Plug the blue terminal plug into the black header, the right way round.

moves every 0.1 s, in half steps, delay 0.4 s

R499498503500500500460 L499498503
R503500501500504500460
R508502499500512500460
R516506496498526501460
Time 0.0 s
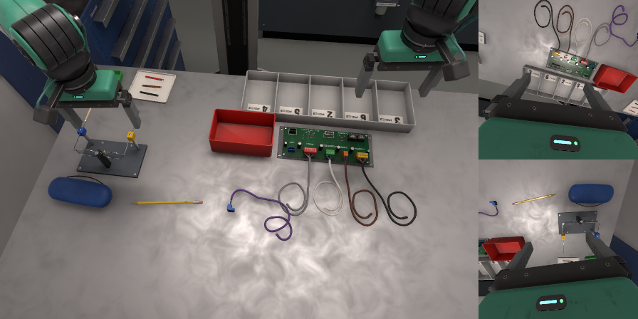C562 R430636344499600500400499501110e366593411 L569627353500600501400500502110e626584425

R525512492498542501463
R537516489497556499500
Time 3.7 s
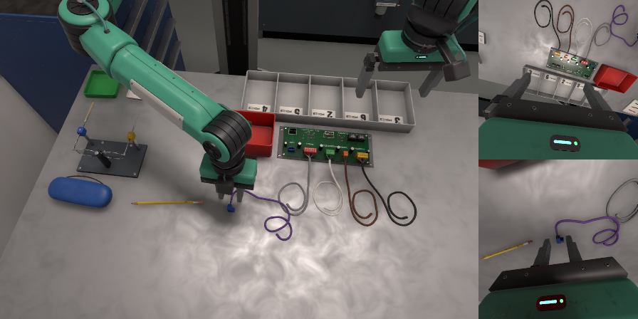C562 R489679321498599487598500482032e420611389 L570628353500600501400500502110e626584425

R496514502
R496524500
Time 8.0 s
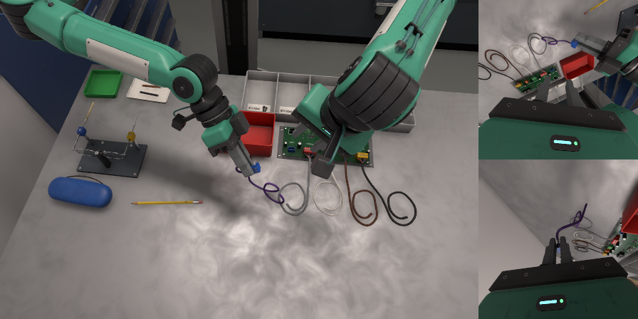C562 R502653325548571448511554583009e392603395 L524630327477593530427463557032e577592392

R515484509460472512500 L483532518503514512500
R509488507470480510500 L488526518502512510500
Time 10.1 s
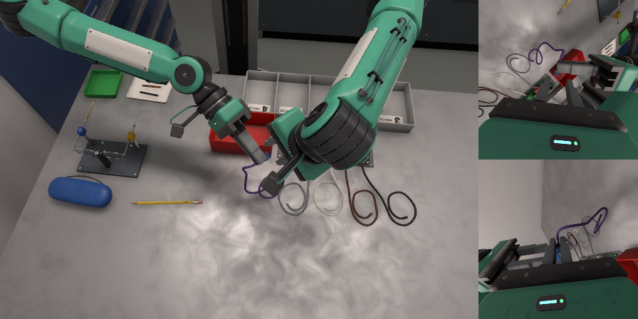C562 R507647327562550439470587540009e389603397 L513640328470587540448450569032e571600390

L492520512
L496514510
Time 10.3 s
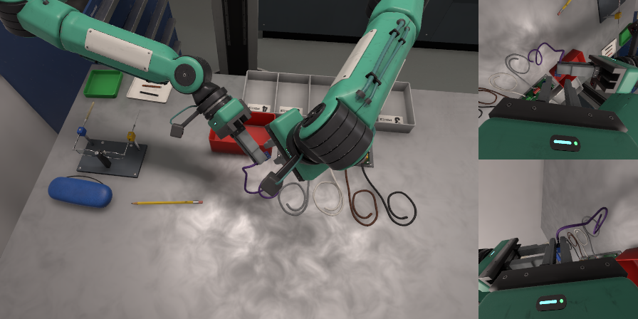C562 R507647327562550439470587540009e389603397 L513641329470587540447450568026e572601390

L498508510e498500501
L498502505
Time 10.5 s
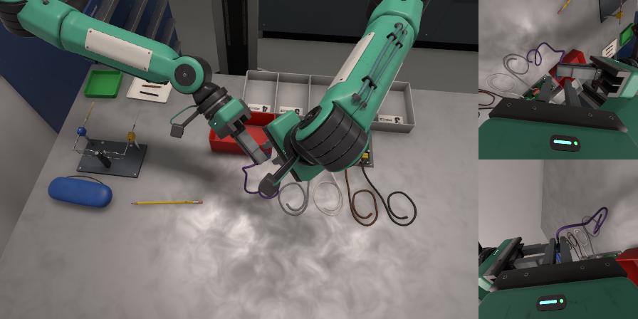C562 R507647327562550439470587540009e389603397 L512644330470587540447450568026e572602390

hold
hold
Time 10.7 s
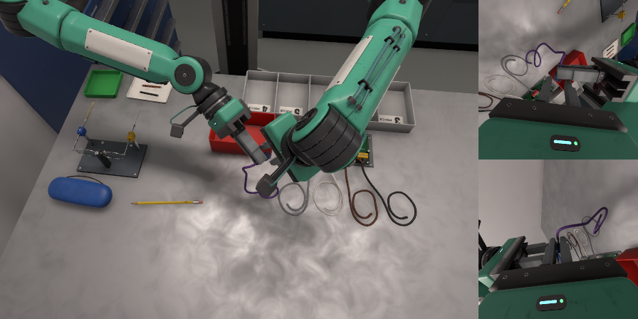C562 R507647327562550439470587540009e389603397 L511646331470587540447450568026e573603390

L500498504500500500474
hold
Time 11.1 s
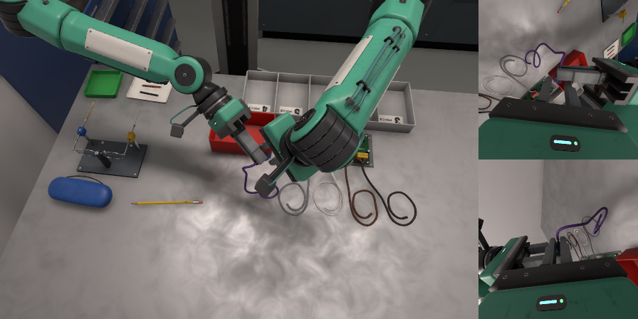C562 R507647327562550439470587540009e389603397 L511646331470587540447450568026e573602390

L499498503
hold
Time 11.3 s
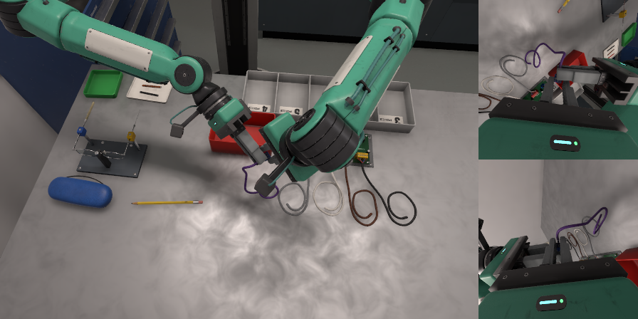C562 R507647328562550439470587540009e389603397 L511646331470587540447450568014e573602390

L500498504
hold
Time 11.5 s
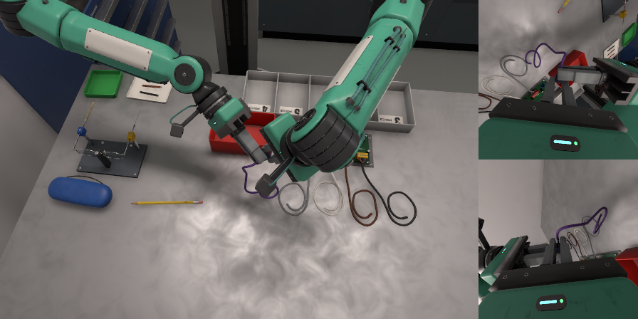C562 R507647328562550439470587540009e389603397 L511646331470587540447450568014e573602390

hold
R501500502498500501519
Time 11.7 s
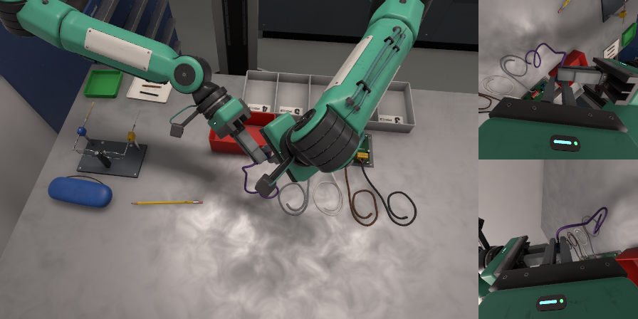C562 R507647327562550439470587540009e389603397 L511646331470587540447450568014e573602390

hold
hold
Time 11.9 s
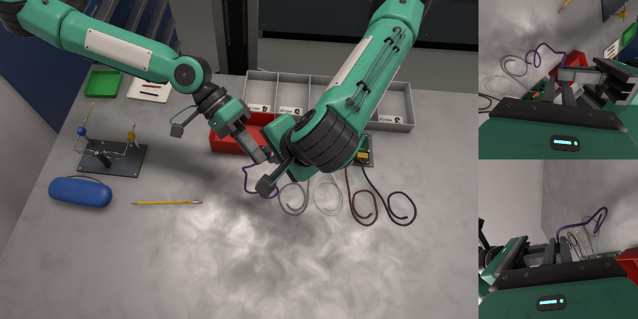C562 R507647328562550439470587540009e389603397 L511646331470587540447450568014e573602390

hold
hold
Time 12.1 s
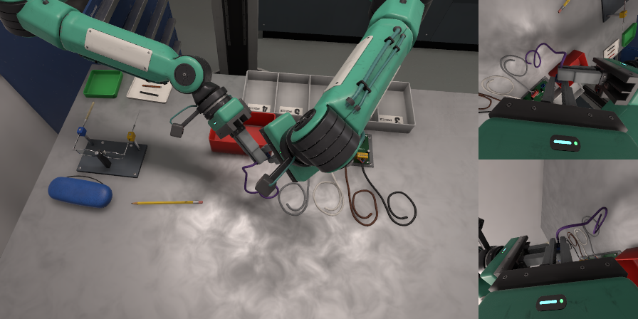C562 R507647328562549439470587540012e389603397 L511646331470587540447450568014e573602390

hold
R497496503
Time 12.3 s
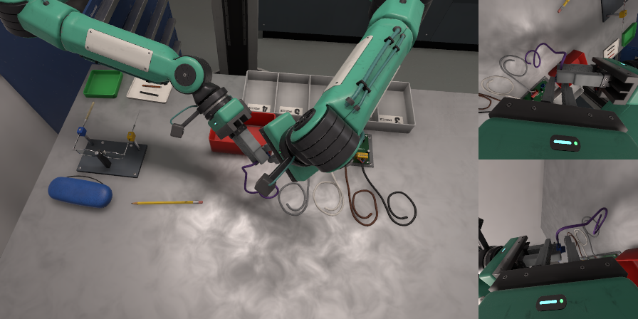C562 R507647327562549439470587539028e389603397 L511646331470587540447450568014e573602390

R491490510
R482482518
R469474530 L503500507499496498500
R456464535 L505502513498492494500
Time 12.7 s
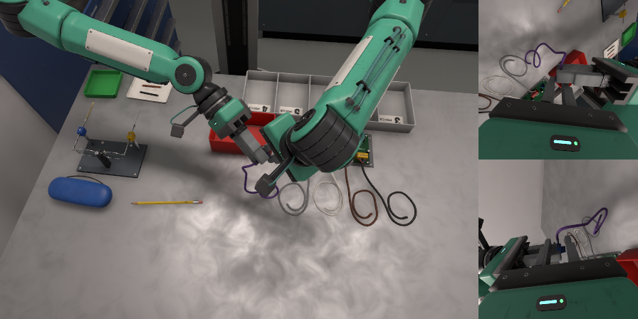C562 R507647328562549439470587539028e389603397 L511646331470587540447450568014e573602390

R445456529 L513506521495484487500
R437452522e447460533 L519512531492476480500
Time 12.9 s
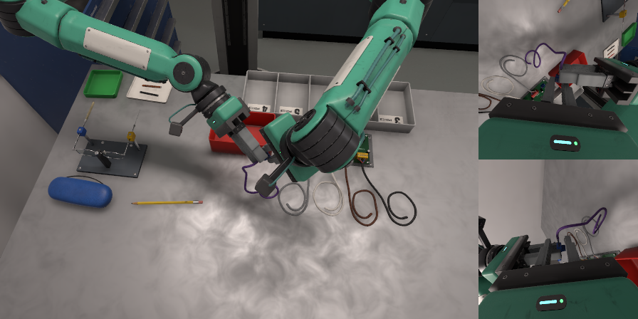C562 R505646329562549439470587539028e386602398 L511646331470586540447450568014e573602390

R433450517e448456537 L527518545489466474500
R436452513e450454540 L533522553486460471500
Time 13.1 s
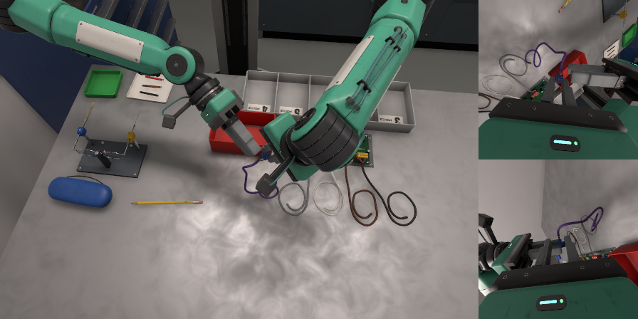C562 R501642333562549439470587540028e381600400 L512647332471587539444451567014e576602391

R449464508 L536526556483456470500
R466472506 L538528556483454470500
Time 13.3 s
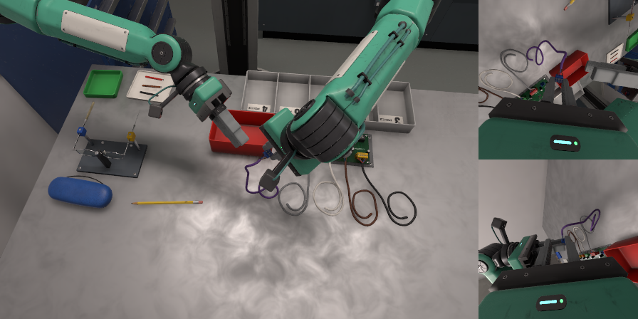C562 R494637335562549439470587539028e375597404 L513648335474590534435458563014e581601393

R484486502 L537534554483456475500
R494496502 L536544555485460478500
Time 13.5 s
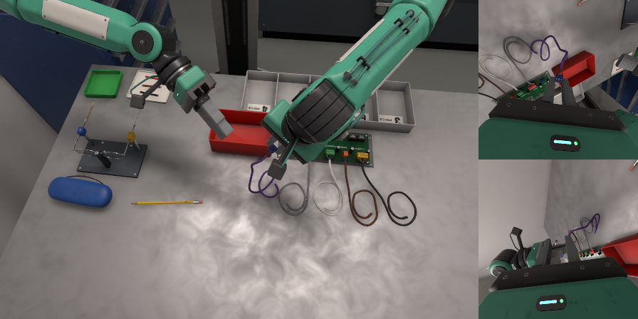C562 R487633336562549439470587539028e370592409 L517651340480595526422469555014e590599396

R501500502 L531546548484466483500
L525542539488472488500e527498517
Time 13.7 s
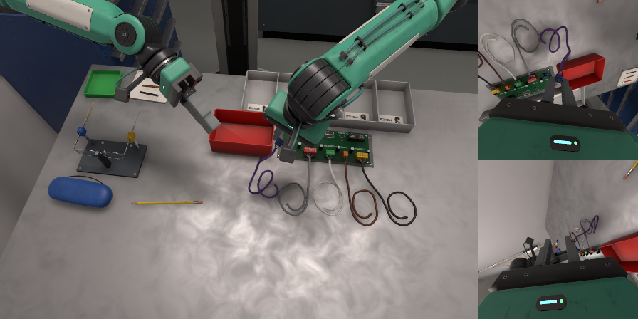C562 R483630337562549439470587539028e367589411 L521654346487598516411481542014e597596399

L517532530492480492500
L510520520493488494500
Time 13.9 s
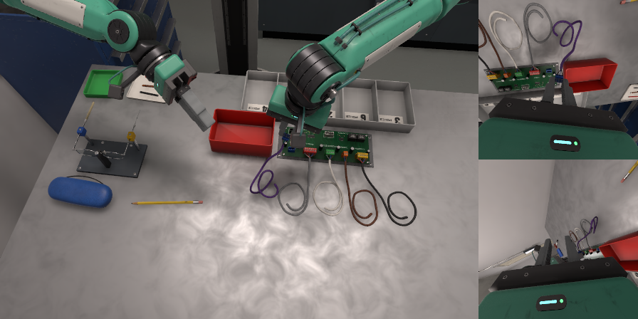C562 R482629336562549439470587540028e366589412 L524659352493599509405491530014e602595402

L504508509497494497500
hold
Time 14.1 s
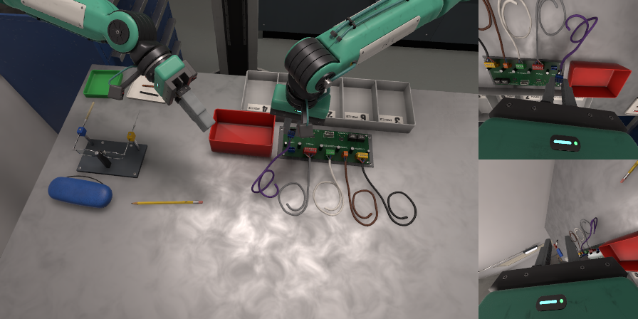C562 R482629336562550439470587540028e366589412 L527664356498600503402497519014e606595405

hold
hold
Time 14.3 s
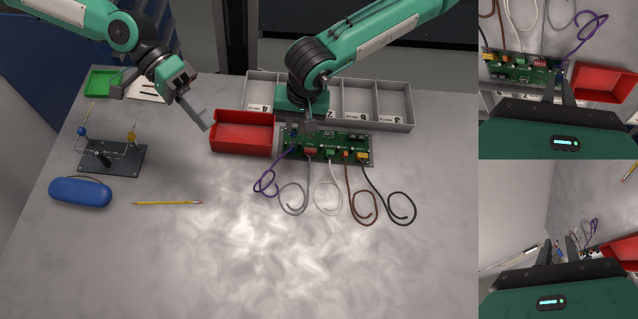C562 R483629336562549439470587540028e366589412 L528666358500600501401500515014e607595405

hold
hold
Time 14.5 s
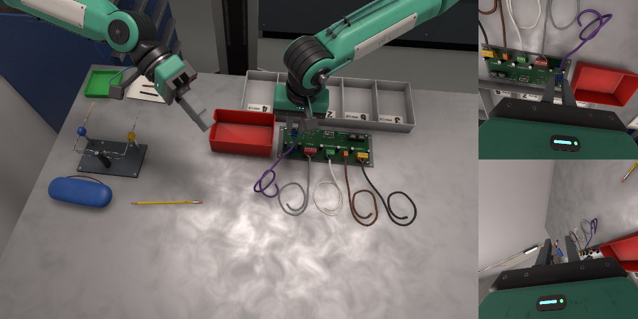C562 R482629336562549439470587540028e366589412 L529666358500600500401500514014e607595405

hold
L500500500
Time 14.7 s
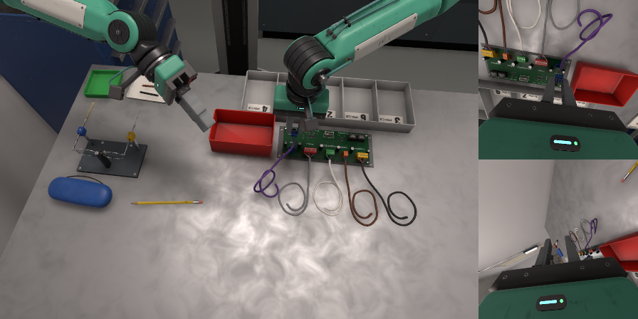C562 R483629336562549439470587540028e366589412 L529666358500600500401500514014e607595405

hold
hold
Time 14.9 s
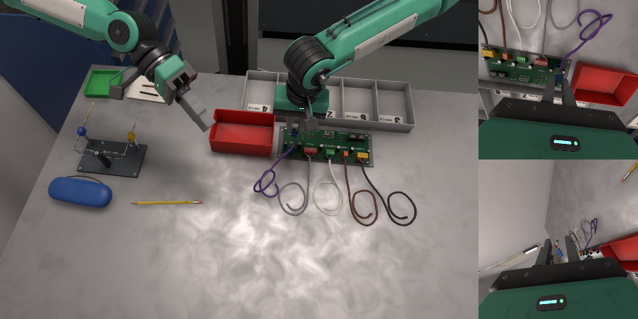C562 R483629336562549439470587540028e366589412 L529666358500600500401500514014e607595405

hold
L503504512
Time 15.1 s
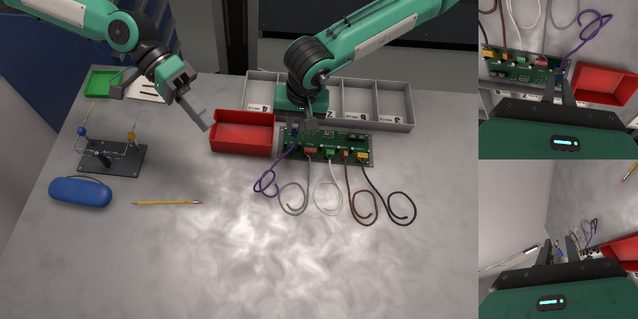C562 R483629336562549439470587540028e366589412 L529666358500600500401500514014e607595405

L505510522
L506520536
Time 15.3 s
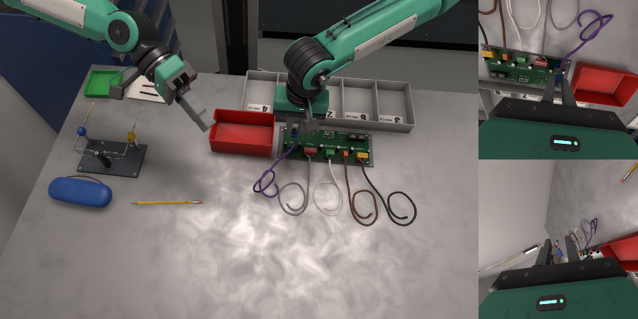C562 R483629336562550439470587540028e366589412 L529667358500600500401500514014e607595405

L506528547
L506530547
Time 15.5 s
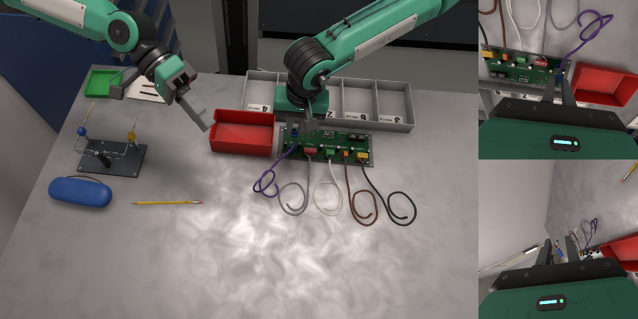C562 R482629336562549439470587540028e366589412 L529667359500600500401500514014e607596406

L505528539
L504520524e506504504
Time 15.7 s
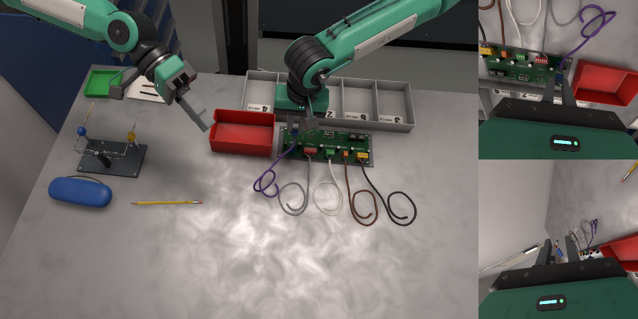C562 R482629336562549439470587540028e366589412 L529669362500600500401500514014e609597407

L502512514
L500504506
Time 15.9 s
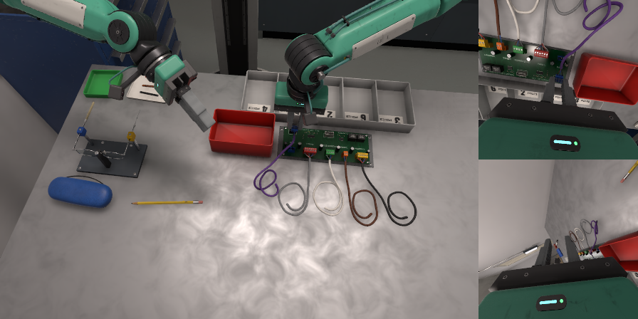C562 R483629337562549439470587540028e366589412 L530673367500600500401500514014e611598408

hold
hold
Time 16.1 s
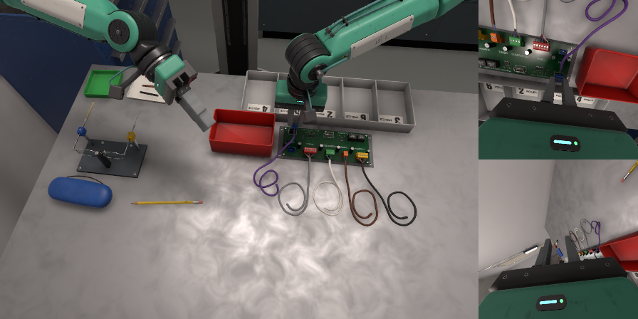C562 R483629336562549439470587540028e366589412 L531675370500600500401500514014e612599409

hold
hold
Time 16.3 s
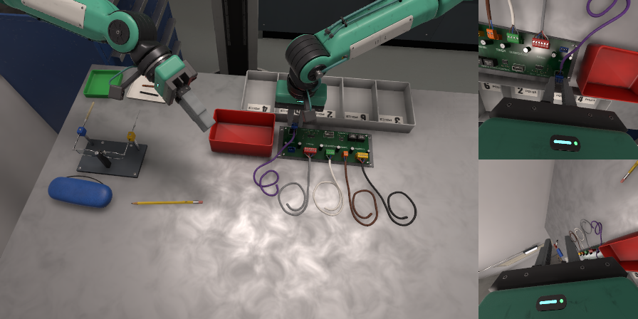C562 R482629336562550439470587540028e366589412 L531676370500600500401500514014e612599409

L499504503
L499510503
L499514503
L499516503
L501512502
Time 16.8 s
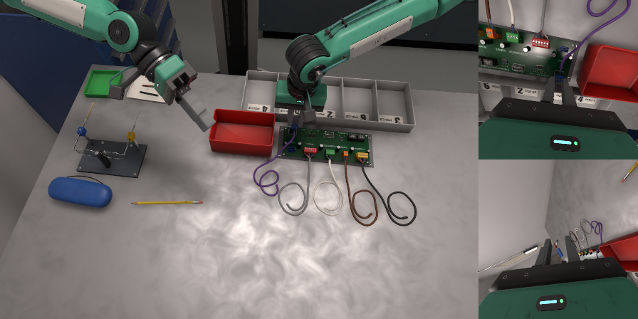C562 R483629336562549439470587540028e366589412 L531676370500600500401500514014e612599409

L501508502
L501508502
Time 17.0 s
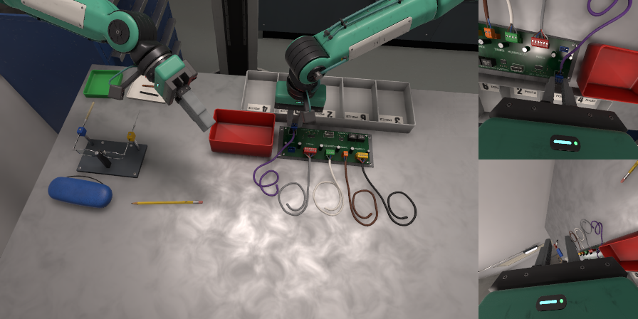C562 R483629336562549439470587540028e366589412 L531677370500600500401500514014e612600408

L501512502
L501512502
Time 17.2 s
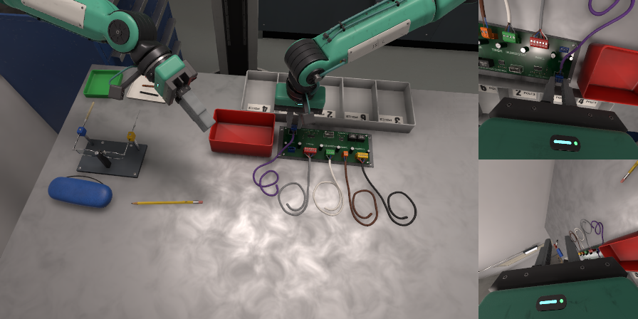C562 R483629336562550439470587540028e366589412 L531679371500600500401500514014e612601408

L501514502
hold
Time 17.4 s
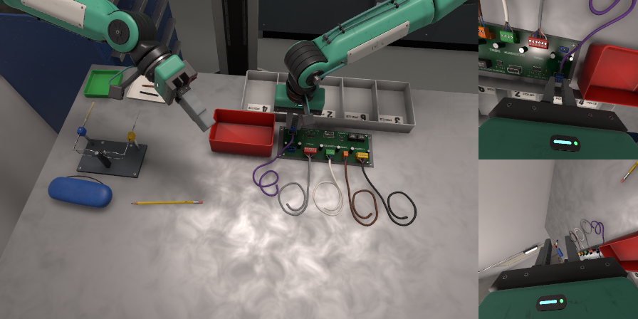C562 R482629337562549439470587540028e366589412 L530680371500600500401500514014e612601408

hold
L501514502
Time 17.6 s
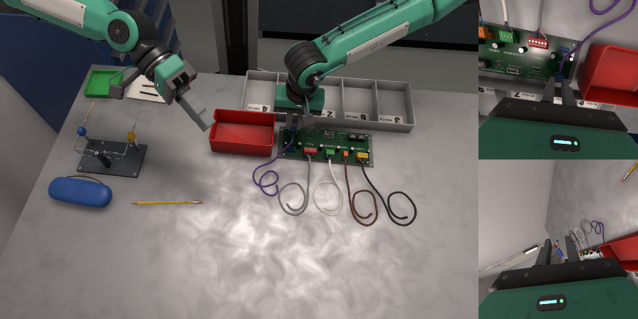C562 R482629337562549439470587540028e366589412 L530680371500600500401500514014e612601408

L501516502
L501520502
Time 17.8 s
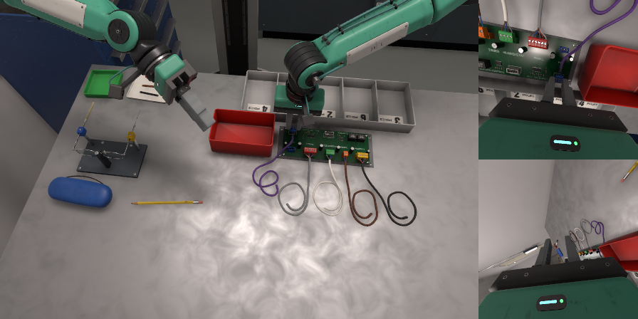C562 R482629337562549439470587539028e366589412 L530681371500600500401500514014e612601408

L501522502
L501522502502502499500
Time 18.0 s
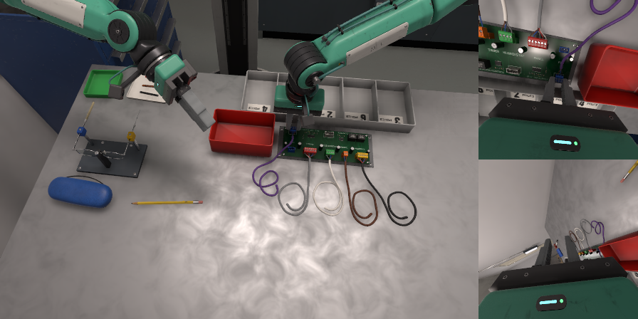C562 R482629337562549439470587540028e366589412 L530681371500600500401500514014e612602408

L501522502
hold
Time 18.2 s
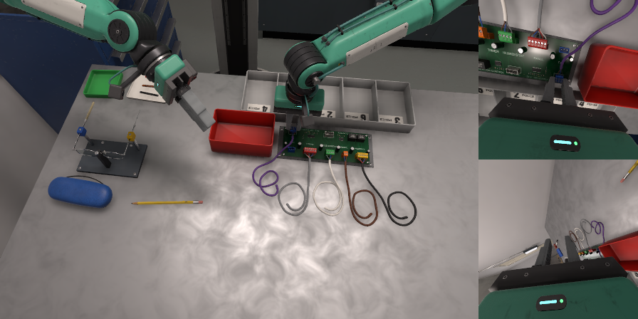C562 R482629337562549439470587539028e366589412 L530681371500600500401500514014e612602408

hold
L501514502
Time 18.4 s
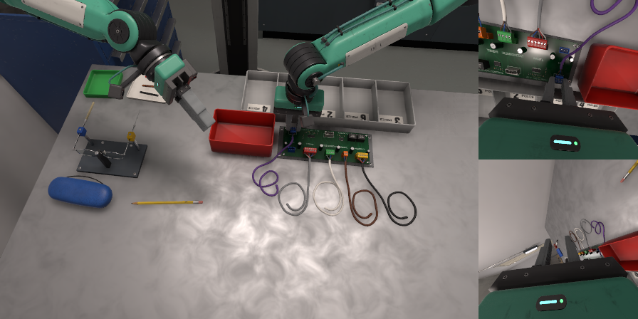C562 R482629337562549439470587539028e366589412 L530682371500600500401500514015e611602408

L501506502
L501500502
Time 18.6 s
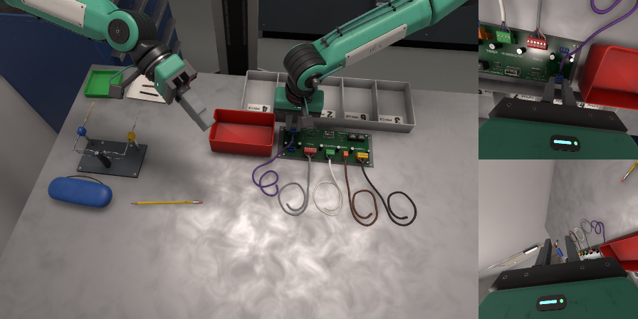C562 R482629337562549439470587539028e366589412 L530682371500600500401500514014e611602408

L501496502
L501494502
hold
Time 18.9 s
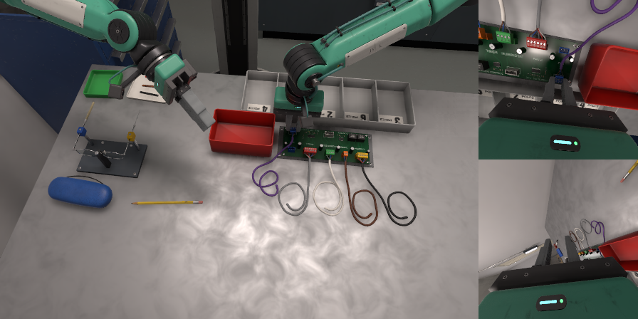C562 R482629337562549439470587540028e366589412 L530682371500600500401500514014e611602408

hold
L501496502500500500513
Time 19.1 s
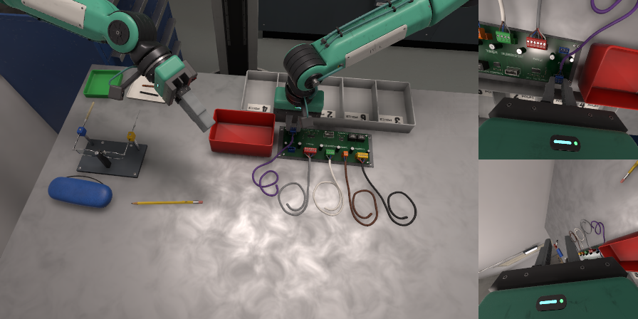C562 R482629336562550439470587540028e366589412 L530682371500600501401500514014e611602408

hold
L501498502
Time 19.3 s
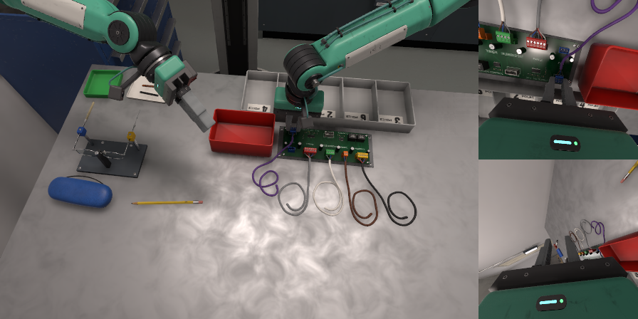C562 R482629336562550439470587540028e366589412 L530682371500600501401500514014e611602408

hold
L499500503
L499492503
